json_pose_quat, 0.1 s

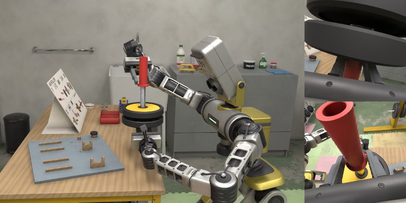R 424 -10 343, -7 84 -54, 100 9 0, 45. L 423 1 152, -6 -96 26, -100 6 0, 33. Base. Camera 711 1316 618, -23 -94 -26, -97 23 2
{"right": {"position": [0.424, -0.010, 0.343], "rotation": [0.353, -0.593, -0.647, -0.326], "gripper": 0.045}, "left": {"position": [0.423, 0.001, 0.152], "rotation": [0.578, 0.418, -0.444, 0.541], "gripper": 0.033}, "base": [0.000, 0.000, 0.000]}

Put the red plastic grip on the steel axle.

{"right": {"position": [0.422, -0.010, 0.329], "gripper": 0.035}, "left": {"position": [0.423, 0.000, 0.154], "rotation": [0.579, 0.417, -0.443, 0.542], "gripper": 0.001}}
